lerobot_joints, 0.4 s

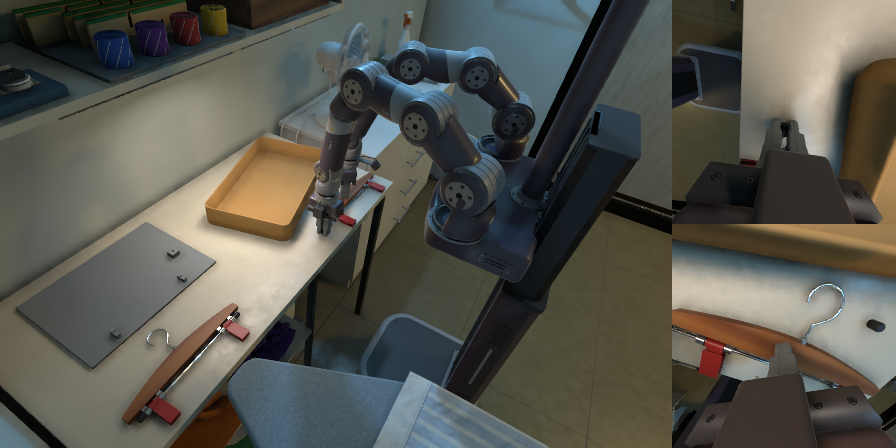R joints -18 51 29 79 0 21 -17, 459 -57 846, 1 0 -100, 57 -82 0, 0. L joints -10 54 20 96 -3 11 103, 427 126 838, 0 1 -100, 100 0 0, 12. Torso joints 793. Base. Camera 0 912 1678, 33 -67 -67, -86 -51 8
{"right_j1.pos": -18.2, "right_j2.pos": 51.3, "right_j3.pos": 28.6, "right_j4.pos": 78.7, "right_j5.pos": 0.3, "right_j6.pos": 21.0, "right_j7.pos": -17.1, "right_grip.pos": 0, "left_j1.pos": -10.2, "left_j2.pos": 53.7, "left_j3.pos": 19.8, "left_j4.pos": 96.2, "left_j5.pos": -2.8, "left_j6.pos": 10.5, "left_j7.pos": 102.8, "left_grip.pos": 12, "t1.pos": 792.9, "forward.pos": 0.0, "left.pos": 0.0, "turn_left.pos": 0.0}

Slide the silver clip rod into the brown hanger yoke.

{"right_j1.pos": -18.2, "right_j2.pos": 51.9, "right_j3.pos": 28.7, "right_j4.pos": 78.3, "right_j5.pos": 0.3, "right_j6.pos": 20.4, "right_j7.pos": -17.2, "right_grip.pos": 0, "left_j1.pos": -11.4, "left_j2.pos": 54.0, "left_j3.pos": 19.5, "left_j4.pos": 95.7, "left_j5.pos": -1.9, "left_j6.pos": 11.1, "left_j7.pos": 103.5, "left_grip.pos": 0, "t1.pos": 792.6, "forward.pos": 0.1, "left.pos": 0.2, "turn_left.pos": 0.0}
